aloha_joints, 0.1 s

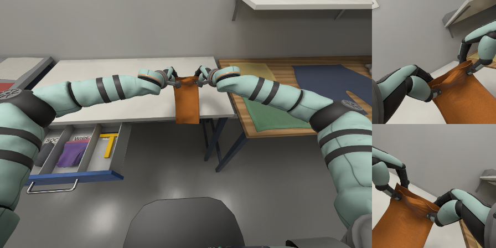R joints 73 51 -61 98 43 -54 99, 651 -78 956, 34 41 -85, 93 0 38, 0, tips 14 35 103, 18 47 104, 4 47 104. L joints 85 44 -75 94 40 -57 114, 651 10 954, 34 -41 -85, -93 0 -37, 0, tips 13 -36 103, 17 -48 105, 4 -47 104. Torso joints 204. Base. Head -3 45. Camera 164 -5 1313, 57 -4 -82, -5 -100 1
[1.492, 0.765, -1.303, 1.642, 0.697, -0.997, 1.989, 0.00, 0.013, -0.036, 0.103, 0.017, -0.048, 0.105, 0.004, -0.047, 0.104, 1.282, 0.895, -1.060, 1.718, 0.747, -0.947, 1.722, 0.00, 0.014, 0.035, 0.103, 0.018, 0.047, 0.104, 0.004, 0.047, 0.104, 0.204, 0.000, 0.000, 0.000, -0.052, 0.787]

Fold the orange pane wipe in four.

[1.479, 0.729, -1.308, 1.553, 0.664, -0.931, 1.954, 0.00, 0.015, -0.050, 0.097, 0.016, -0.036, 0.100, 0.004, -0.043, 0.102, 1.279, 0.857, -1.068, 1.631, 0.721, -0.886, 1.681, 0.00, 0.015, 0.048, 0.097, 0.017, 0.037, 0.100, 0.004, 0.044, 0.102, 0.204, 0.000, 0.000, 0.000, -0.052, 0.787]
